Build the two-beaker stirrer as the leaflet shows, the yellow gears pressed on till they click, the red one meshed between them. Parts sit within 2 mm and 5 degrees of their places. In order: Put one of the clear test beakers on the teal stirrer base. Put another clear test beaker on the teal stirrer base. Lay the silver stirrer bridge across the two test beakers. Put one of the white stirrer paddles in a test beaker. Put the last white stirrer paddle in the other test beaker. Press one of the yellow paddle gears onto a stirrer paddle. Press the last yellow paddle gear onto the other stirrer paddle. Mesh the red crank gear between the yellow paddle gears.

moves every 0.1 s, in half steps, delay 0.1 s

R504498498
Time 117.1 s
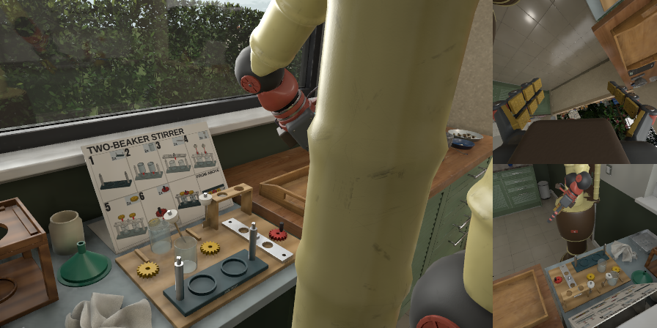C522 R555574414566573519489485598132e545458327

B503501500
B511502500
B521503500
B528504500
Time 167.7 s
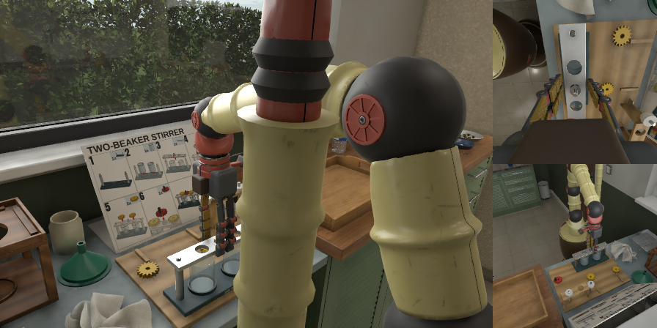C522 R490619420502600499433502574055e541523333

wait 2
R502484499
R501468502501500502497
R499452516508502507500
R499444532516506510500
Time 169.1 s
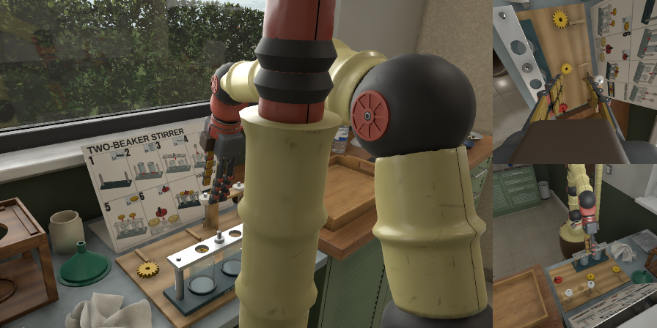C522 R486601449484595527452468582052e542523336

R489520575478512505500
R493518569475508504500
R493514565475506504500
R491516561475506504500
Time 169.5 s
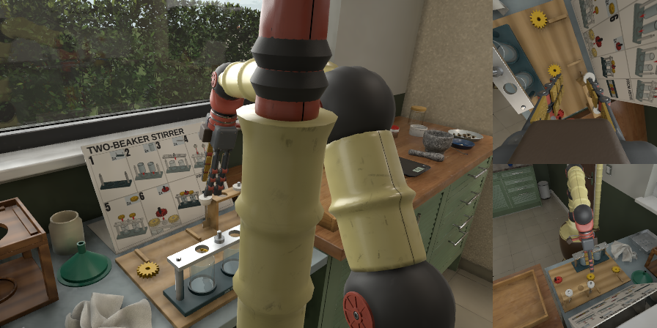C522 R483605466482598513462481591052e534529359

R492516554477504503500
R493518544480502501500
R494518528488502502500
R496520513494502501500
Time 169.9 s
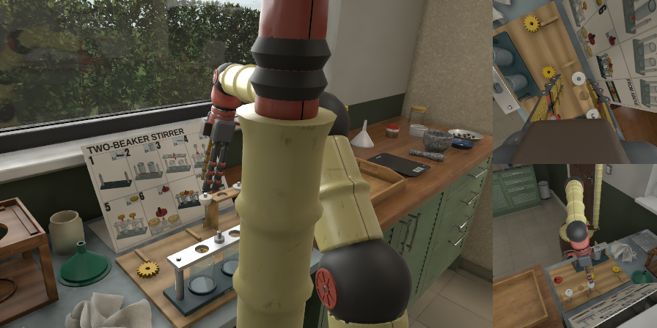C522 R482609478481598497465496594052e529541380

R499510503
R502502499498500501500
hold
R504498500500500500500
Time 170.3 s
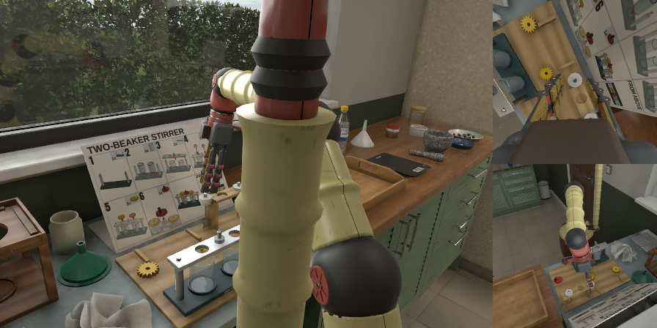C522 R480612480481598493466500594052e528544384

R502498499
hold
hold
hold
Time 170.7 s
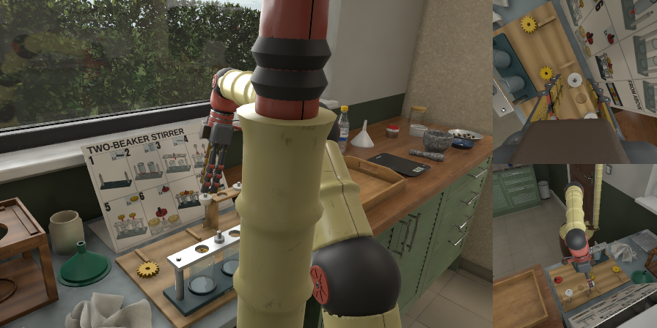C522 R480612480481598493466500594052e528544384

R501510497
R497526495498500501500
R495534494
R494530497
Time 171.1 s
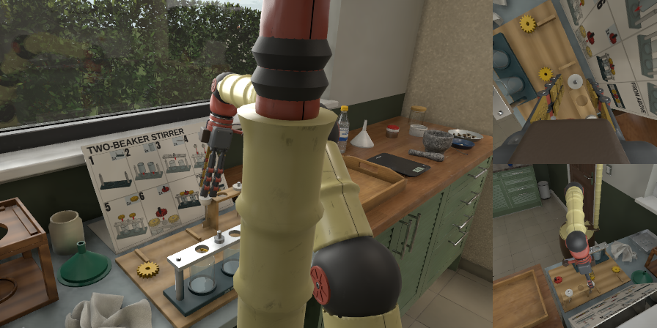C522 R480616479481598492466500594052e527545384

R496522497
R500516496
hold
hold
